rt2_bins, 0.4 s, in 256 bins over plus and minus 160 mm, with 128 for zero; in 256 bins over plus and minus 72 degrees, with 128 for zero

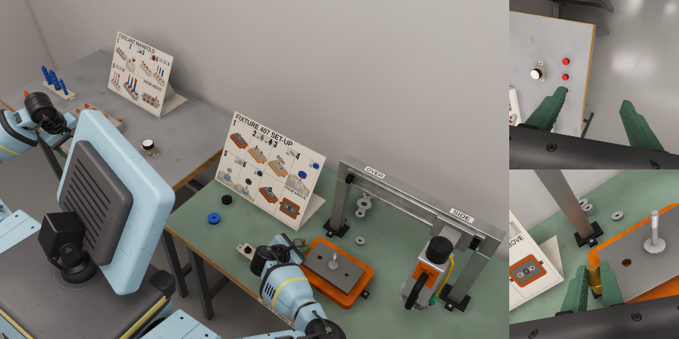R 584 -234 103, 85 -20 -49, -33 -92 -20, 17. L 356 502 352, 26 6 -96, -95 18 -24, 72. Base. Camera -133 -566 1248, 57 41 -71, 56 -83 -3

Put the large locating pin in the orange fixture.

0 133 112 131 105 105 145 255 128 128 128 128 128 128 88 128 128 128
